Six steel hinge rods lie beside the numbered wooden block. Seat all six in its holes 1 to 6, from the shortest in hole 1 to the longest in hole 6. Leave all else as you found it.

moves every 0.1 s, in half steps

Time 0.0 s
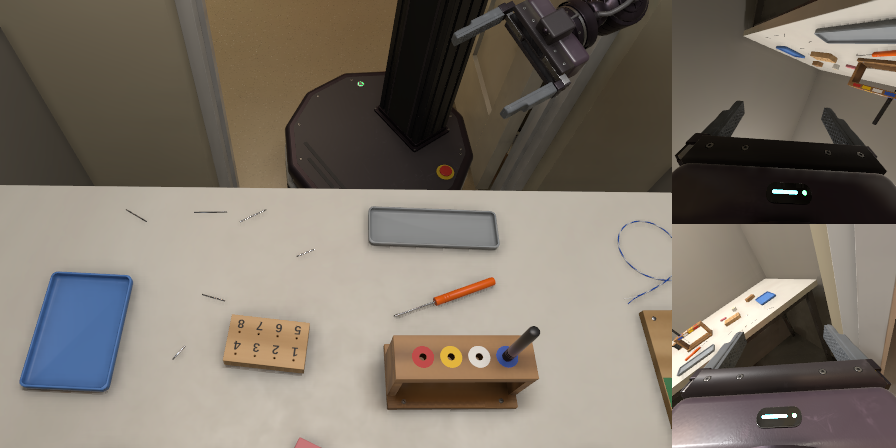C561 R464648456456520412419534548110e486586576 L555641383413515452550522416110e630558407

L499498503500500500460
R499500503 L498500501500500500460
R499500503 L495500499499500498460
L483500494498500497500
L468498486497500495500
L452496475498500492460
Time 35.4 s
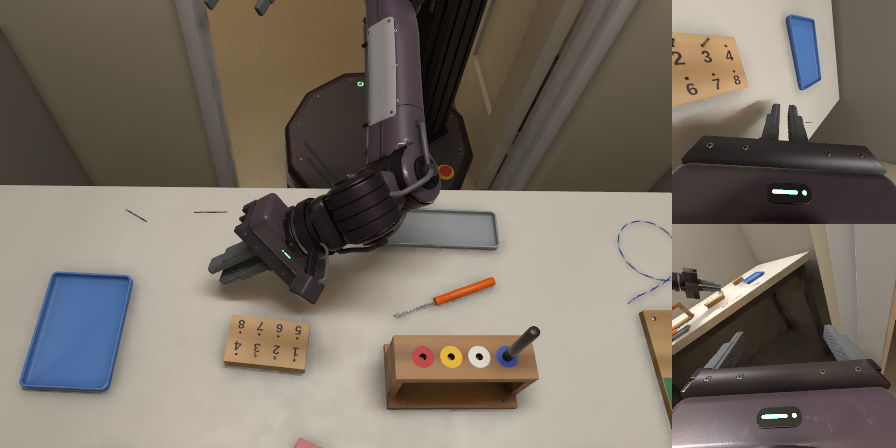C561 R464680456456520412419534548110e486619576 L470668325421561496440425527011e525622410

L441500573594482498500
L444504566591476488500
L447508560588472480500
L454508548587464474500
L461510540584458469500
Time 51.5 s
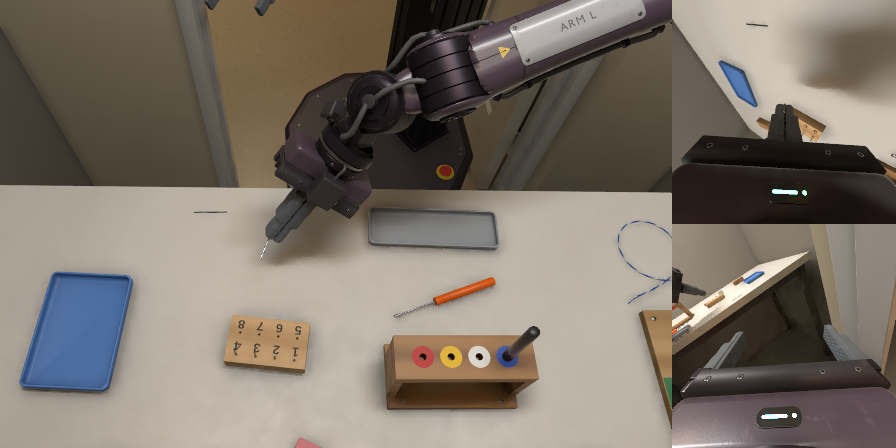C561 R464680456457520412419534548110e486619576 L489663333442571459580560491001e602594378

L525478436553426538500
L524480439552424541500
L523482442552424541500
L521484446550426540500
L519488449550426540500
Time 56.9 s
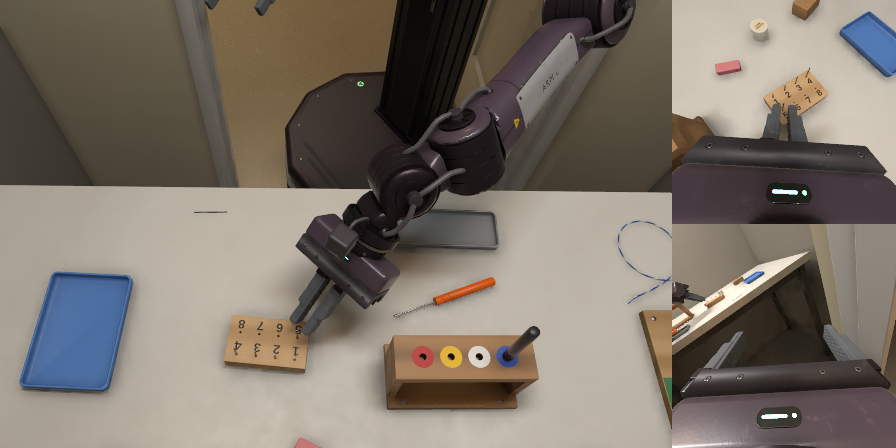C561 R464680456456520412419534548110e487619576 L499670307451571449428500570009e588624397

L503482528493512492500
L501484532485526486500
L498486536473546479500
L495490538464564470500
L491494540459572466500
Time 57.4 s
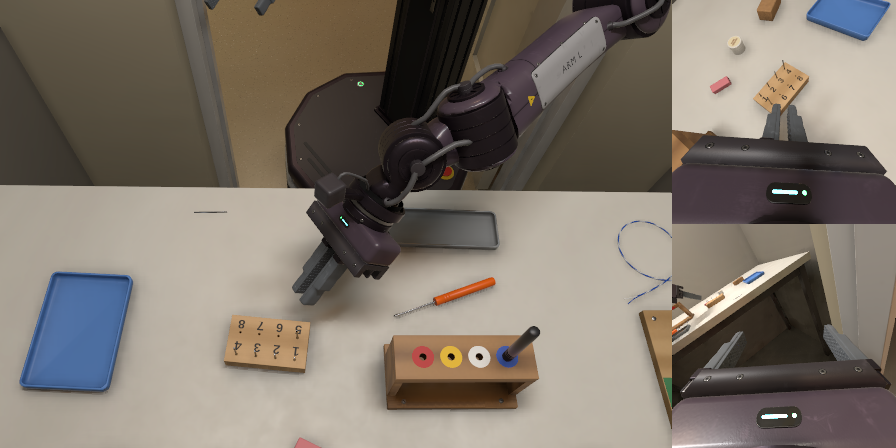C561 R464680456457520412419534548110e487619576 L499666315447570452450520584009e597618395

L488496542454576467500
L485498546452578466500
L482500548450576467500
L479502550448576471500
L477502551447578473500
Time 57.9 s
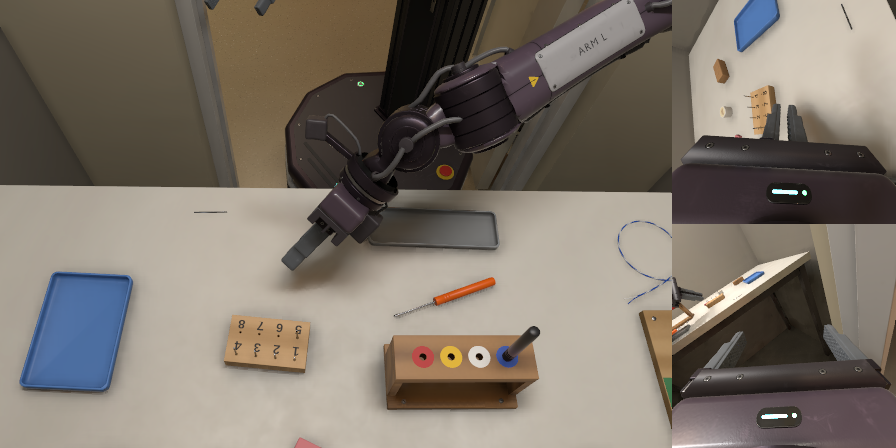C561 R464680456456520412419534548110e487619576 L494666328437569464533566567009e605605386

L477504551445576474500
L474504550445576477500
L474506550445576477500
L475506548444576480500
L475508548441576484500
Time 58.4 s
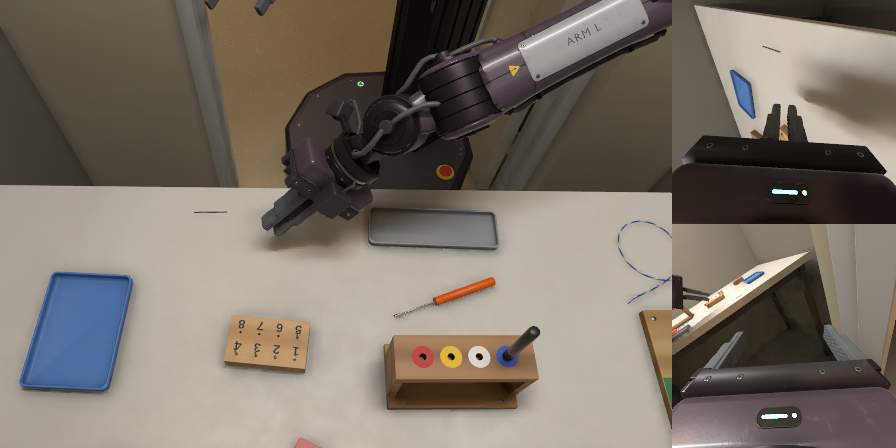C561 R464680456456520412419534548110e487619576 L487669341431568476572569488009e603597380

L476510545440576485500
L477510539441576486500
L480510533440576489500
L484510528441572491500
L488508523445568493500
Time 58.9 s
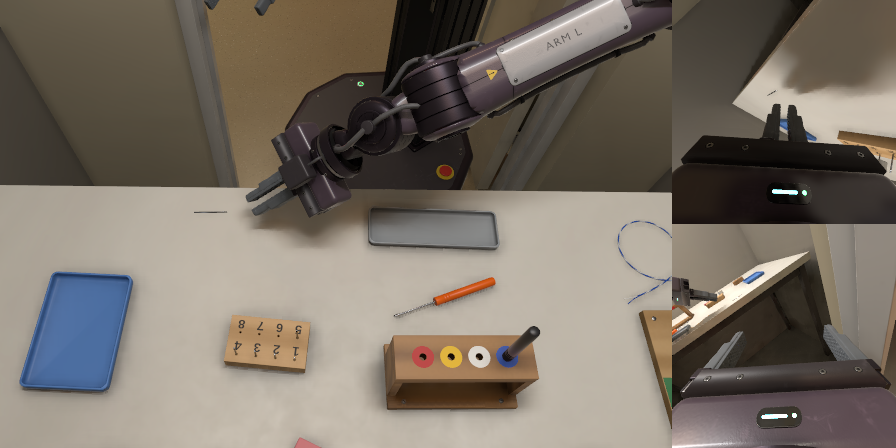C561 R464680456456520412419534548110e487619576 L481672350427567488546536419009e599595376

L491506517454558497500
L494504510462546499500
L497502507474532499500
L500502504486518499500
L500500504493508500500
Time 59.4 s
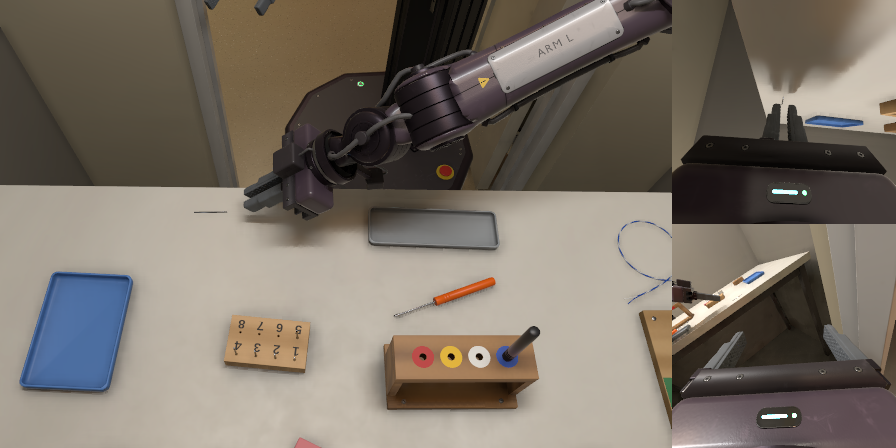C561 R464680456456520412419534548110e487619576 L479674353425566497504501400009e597595375

hold
hold
hold
L477506500
L453514500
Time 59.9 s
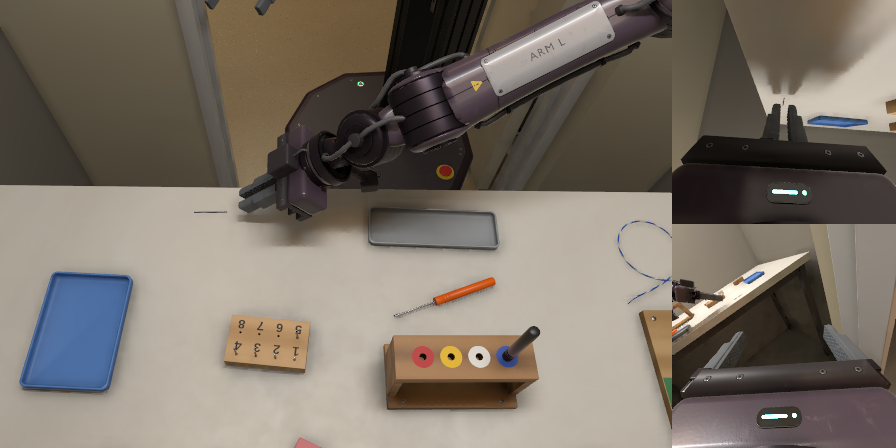C561 R464680456456520412419534548110e487619576 L476675353425566497503500400009e595597375

L449518500
L456518501
L470514501
L485510502
L497508502
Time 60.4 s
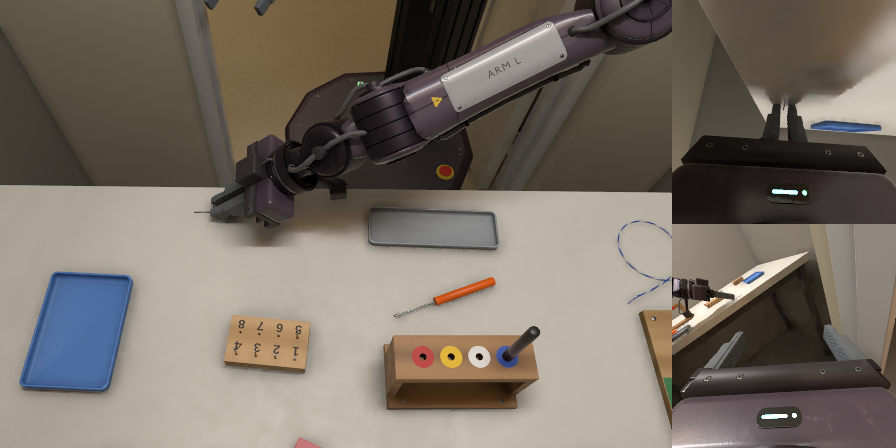C561 R464680456456520412419534548110e487619576 L467679353425566497503500400009e586605376

L499506503
hold
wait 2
L501502502500500500491
hold
hold
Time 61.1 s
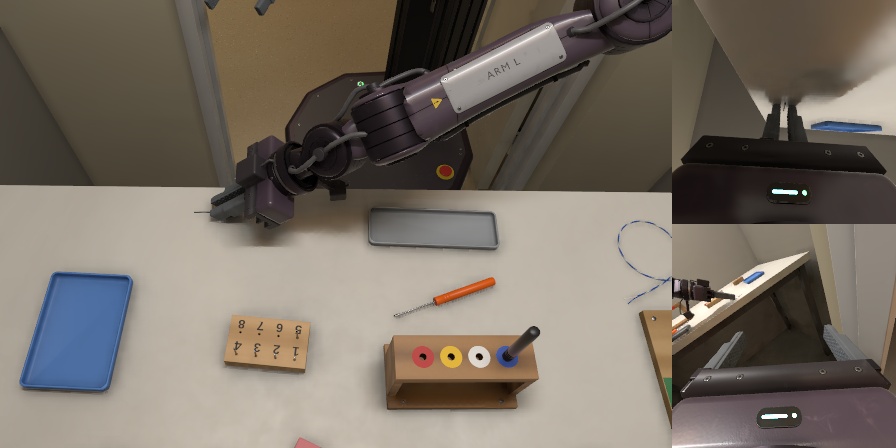C561 R464680456456520412419534548110e487619576 L467680353425566497503500400004e586605376

hold
hold
hold
L501502502501500497500
L501504502501500490500
L501504502500500488500
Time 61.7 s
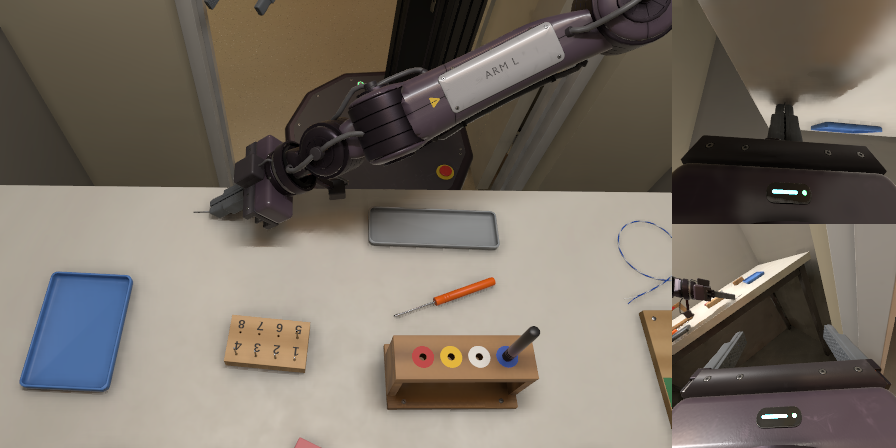C561 R464680456456520412419534548110e487619576 L467680353427568498503500400001e585605376

hold
hold
hold
L503496501
L503490501500498500500
L504476495503496501500
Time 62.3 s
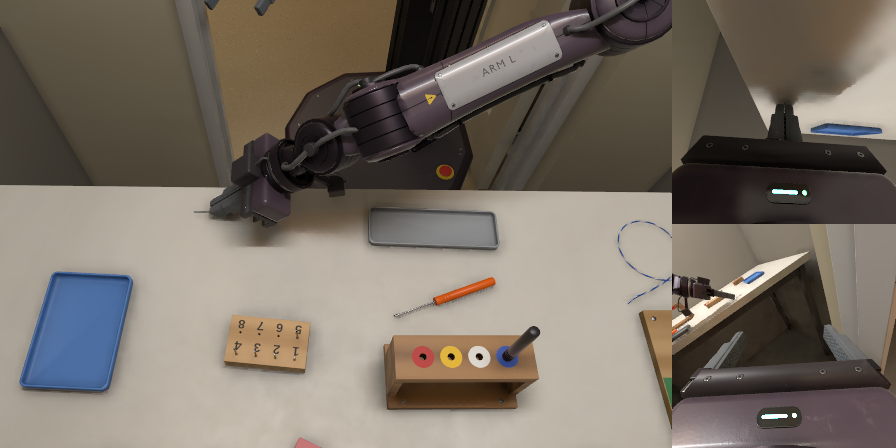C561 R464680456456520412419534548110e487619576 L467679353428570497504500400001e584604375

L506466490507490500500
L509462480517476501500
L516464472529458501500
L518464464541440503500
L521468457551426507500e518508510
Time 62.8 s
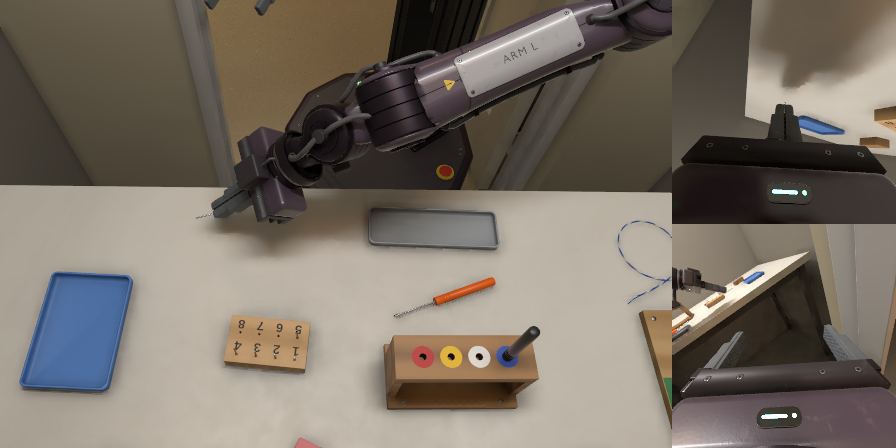C561 R464680456457520412419534548110e487619576 L469671347429570492528517406001e589601375

L525470452555420509500e518512515
L530472449555418514500
L531474447554418517500
L533478446554418517500
L533478446552418520500
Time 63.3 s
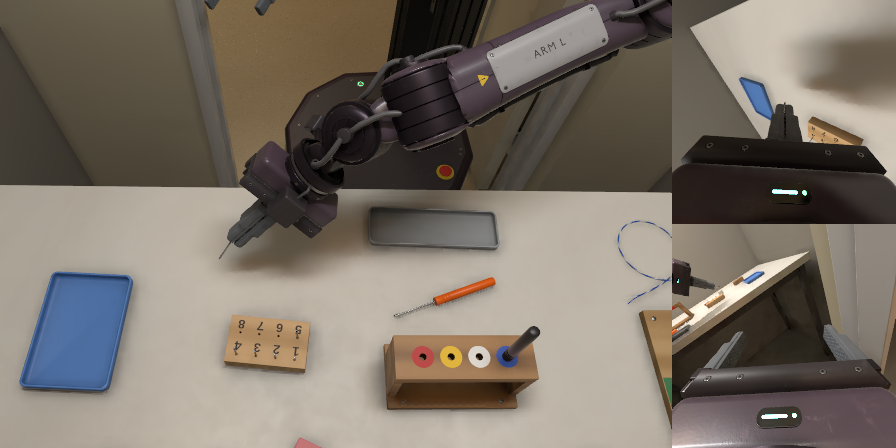C561 R464680456457520412419534548110e486619576 L478663331434570473575562478001e593604378

L534482447551418523500
L535484449550418526500
L533484450550416529500e490538527
L529486455546416531500
L528490460544418532500
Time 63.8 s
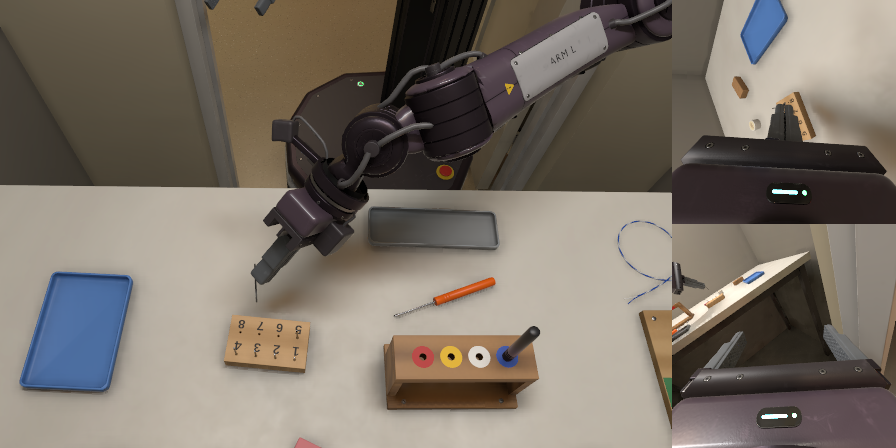C561 R464680456457520412419534548110e486619576 L486659318442571460546569555001e592612385

L524492462542418535500
L520494467541418538500
L517496474540418539500
L512496481538418540500
L507498489533420541500
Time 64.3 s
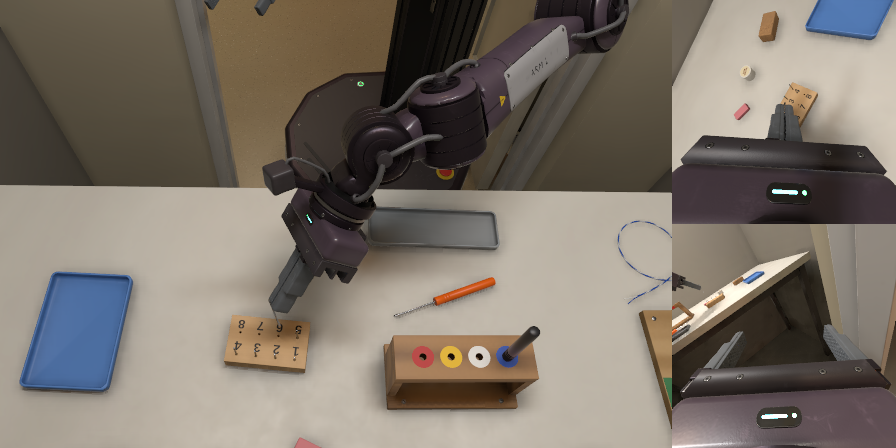C561 R464680456456520412419534548110e486619576 L492658308454571447466541585001e583624395

L504500495530426538500
L500502500522438533500
L498500501515452526500
L499500503510468517500
L499500503506480510500
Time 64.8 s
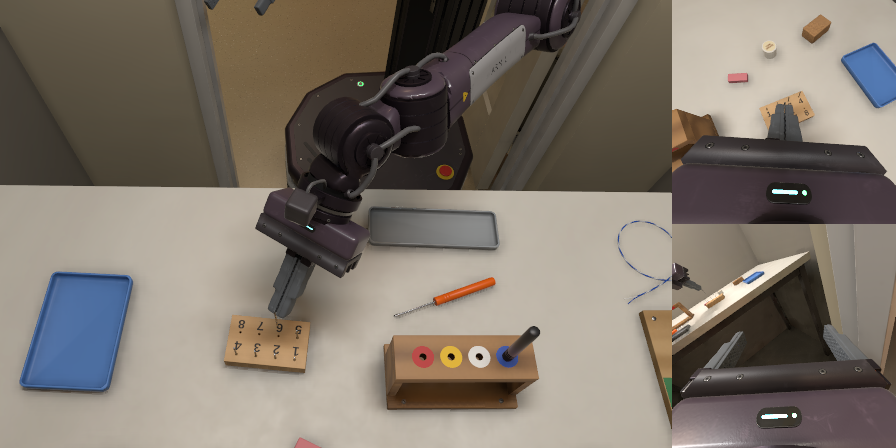C561 R464680456456520412419534548110e486619576 L492659307465572440415503552001e574631403

L501500502503490505500
hold
hold
L501516502
L501534502
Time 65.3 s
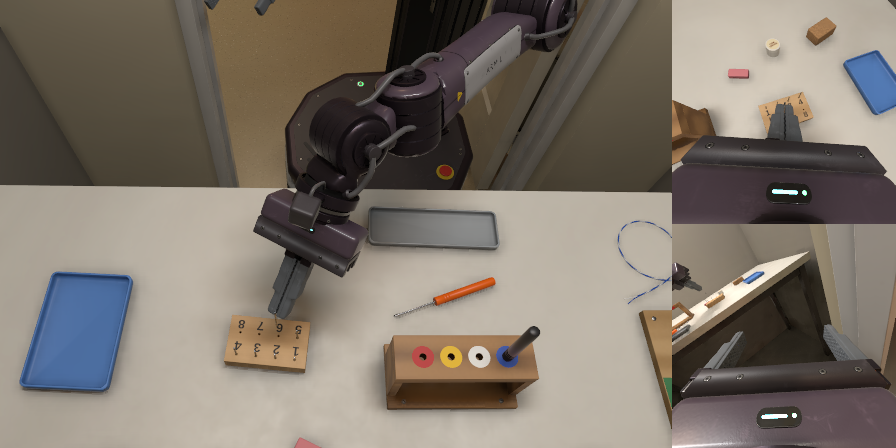C561 R464680456456520412419534548110e486619576 L492660307466572439412500548001e574631403

L501538502
L501530502
L501520502
L501512502
L501506502
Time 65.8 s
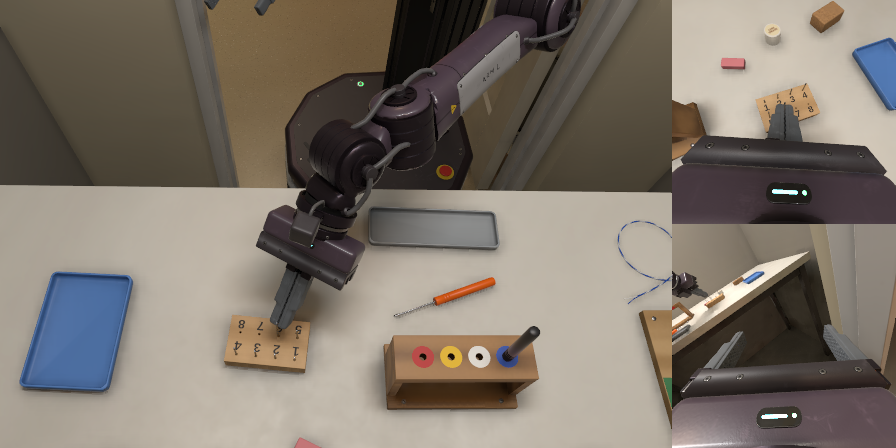C561 R464680456456520412419534548110e486619576 L492668307466572439412500548001e575631404

L501504502
L501502502
L501502502
hold
hold
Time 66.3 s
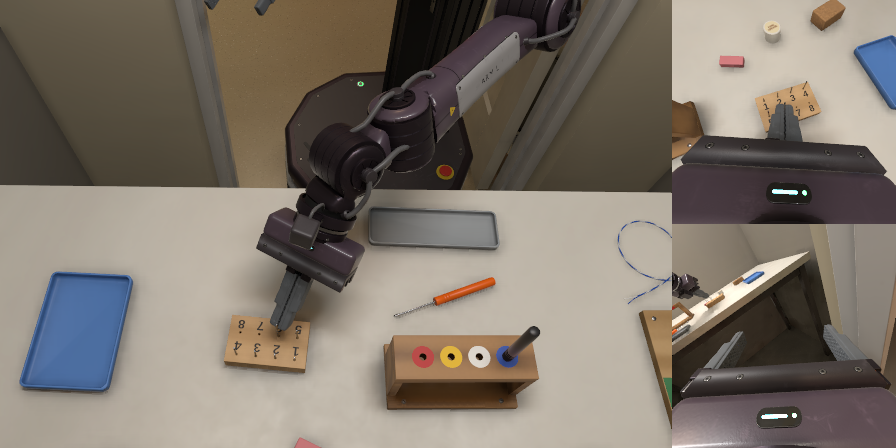C561 R464680456456520412419534548110e486619576 L492670307466572439413500548001e575631404

hold
L501500502
L501504502
L501508502
L501510502
L501506502
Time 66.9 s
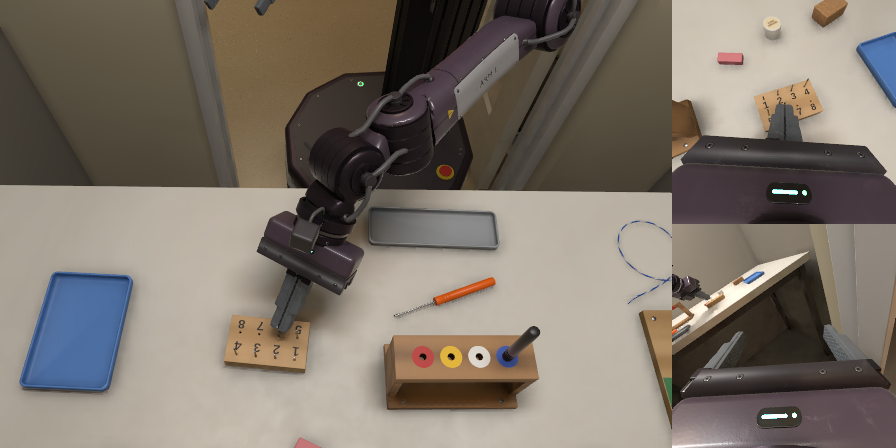C561 R464680456456520412419534548110e486619576 L492672307466572439413500548001e575631404

hold
hold
hold
hold
L501500502
hold
hold
L501500502500500500514
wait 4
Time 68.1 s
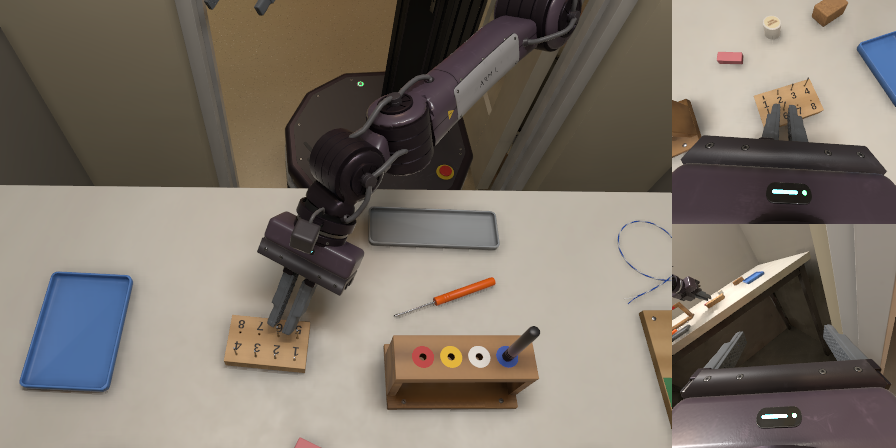C561 R464680456456520412419534548110e486619576 L492672307466572439413500548015e575631404

hold
L502492503
L504484507
L508470514
L512452521
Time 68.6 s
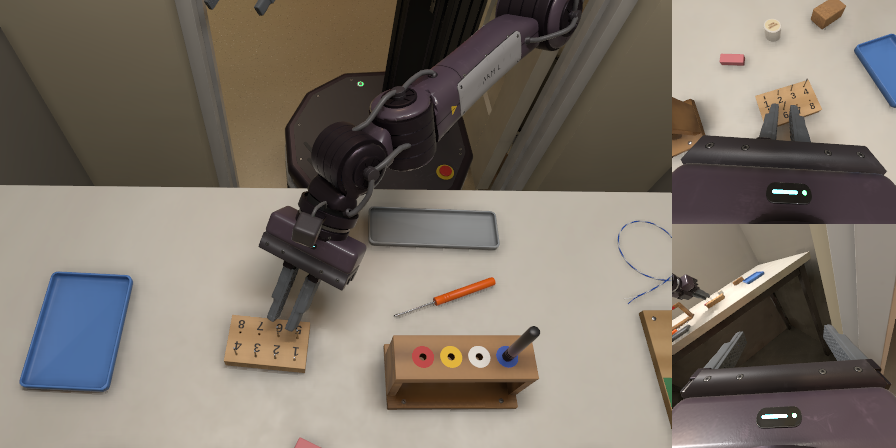C561 R464680456456520412419534548110e486619576 L493669308466572439413500548015e576631405

L511454519
L504476511
hold
hold
hold
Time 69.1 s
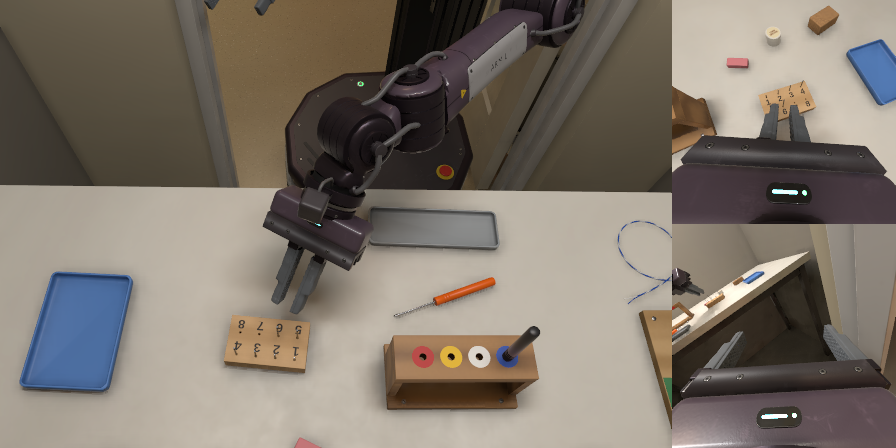C561 R464680456457520412419534548110e486619576 L494663310466572439413500548015e577632406

L511462519500500500525
L522430536
L522432536
L515452529
L509474515
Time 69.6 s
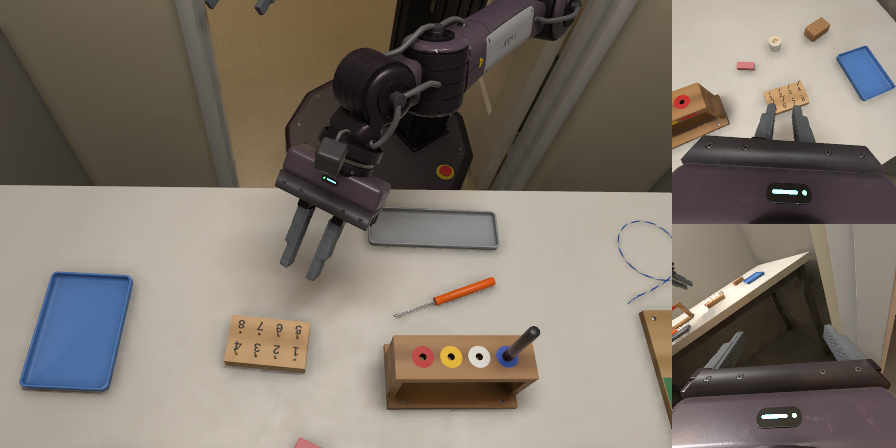C561 R464680456456520412419534548110e487619576 L498650317466572439413500548030e578634412

hold
hold
hold
hold
hold
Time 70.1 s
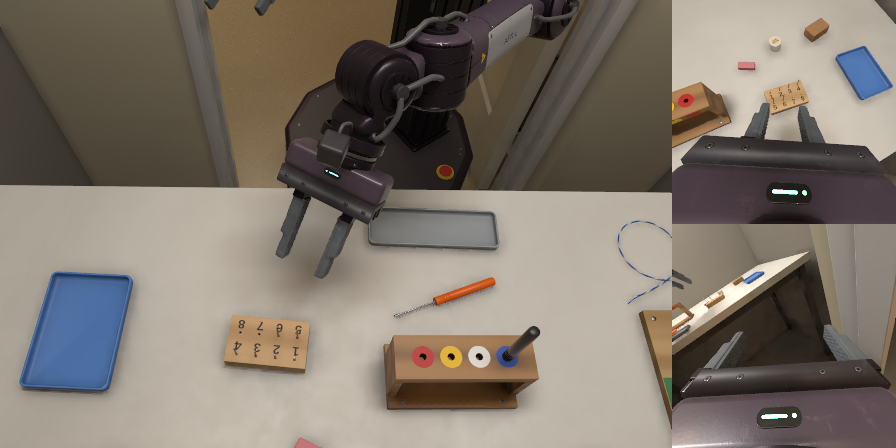C561 R464680456456520412419534548110e487619576 L498650318466572439413500548040e577634412

hold
hold
hold
hold
hold
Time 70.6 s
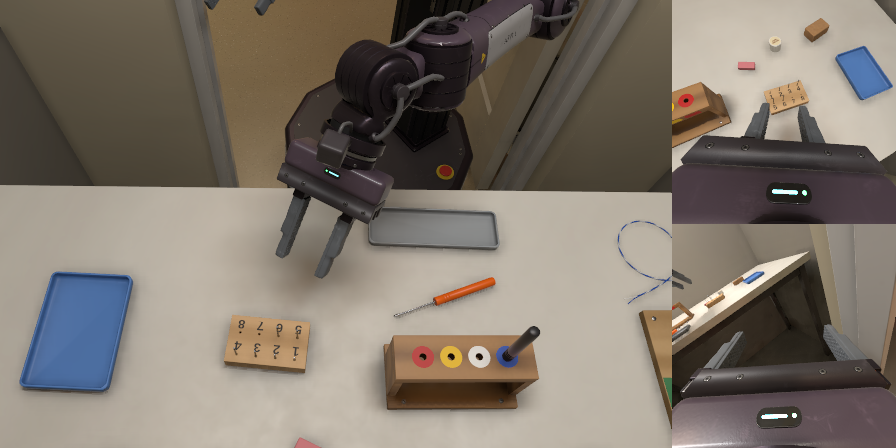C561 R464680456456520412419534548110e486619576 L498650318466572439412500548040e577634412

done
